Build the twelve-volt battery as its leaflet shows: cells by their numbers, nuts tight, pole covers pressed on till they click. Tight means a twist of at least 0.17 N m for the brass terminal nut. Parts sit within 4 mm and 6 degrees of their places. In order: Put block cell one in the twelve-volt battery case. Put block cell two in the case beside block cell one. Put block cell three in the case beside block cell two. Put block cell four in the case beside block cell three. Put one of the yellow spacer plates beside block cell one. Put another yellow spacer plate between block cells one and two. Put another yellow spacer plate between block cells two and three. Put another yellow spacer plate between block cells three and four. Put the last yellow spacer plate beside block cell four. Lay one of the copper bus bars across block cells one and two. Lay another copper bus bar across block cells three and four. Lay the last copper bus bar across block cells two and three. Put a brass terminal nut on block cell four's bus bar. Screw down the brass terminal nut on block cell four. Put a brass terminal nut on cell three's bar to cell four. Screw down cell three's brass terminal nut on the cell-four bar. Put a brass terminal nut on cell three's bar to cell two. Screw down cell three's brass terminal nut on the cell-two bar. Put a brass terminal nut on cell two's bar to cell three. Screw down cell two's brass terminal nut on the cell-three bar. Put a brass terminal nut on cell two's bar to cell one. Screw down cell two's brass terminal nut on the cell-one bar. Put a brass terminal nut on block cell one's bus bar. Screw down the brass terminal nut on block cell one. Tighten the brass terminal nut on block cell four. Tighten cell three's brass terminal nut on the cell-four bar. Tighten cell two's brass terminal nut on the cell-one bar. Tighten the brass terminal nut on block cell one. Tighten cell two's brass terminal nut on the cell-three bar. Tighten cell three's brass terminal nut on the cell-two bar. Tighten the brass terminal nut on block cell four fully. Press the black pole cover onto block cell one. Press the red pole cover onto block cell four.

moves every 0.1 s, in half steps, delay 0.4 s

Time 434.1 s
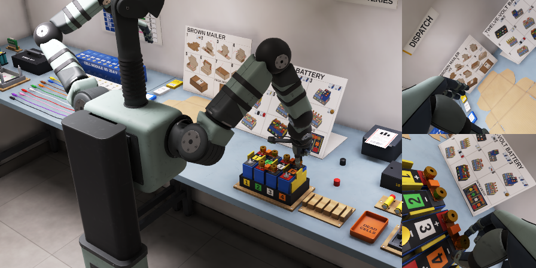C529 R564738622499600500521500598017t513519604i512560605m506536562r492534555e538629577 L434668720500600499438499422081t513510603i518411604m503411605r489410602e365640673

Rt500501500i500498500
R500500498t500504500i500495500
Ri500495500
R500500498t500504500i500495500
Rt500504500i501494500
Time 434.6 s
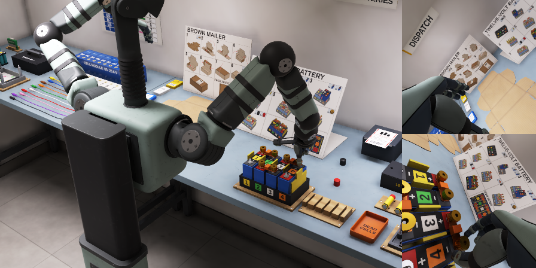C529 R563738623499600501514500599016t513519604i513560605m506536562r492534555e539630576 L434668720500600499438499422081t513510603i518411604m503411605r489410602e365640673

Rt500504500i500499500
Rt500501500i501496499
Rt501509497i502488496m500500498r500500499
R500500498500502500500t501517494i503480492m500500497r500500497
R498500496500524500500t502520493i504478491
R498498496500548500500t502520493m500500497
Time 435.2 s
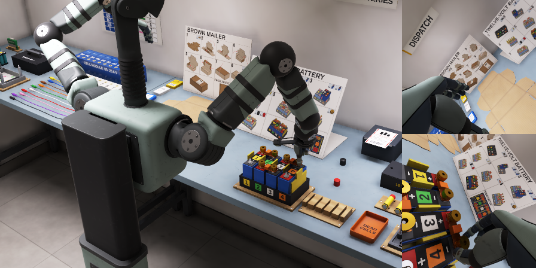C529 R564738623499600501514500599009t513524605i513555606m506537563r492534555e539630576 L434668720500600499438499422081t513510603i518411604m503411605r489410602e365640673

R498498496500562500500i501479491m500500497r500500498
R492498499500564500500t504519493i493480491r500500498e457484552
R492498499500564500500t507519493i492481491m500500497r500500498e448486565
R498498498500564500500
R505498493498566498500t515519493i502480492m500500497r500500498
R509500487498562498500t506516494i503483493
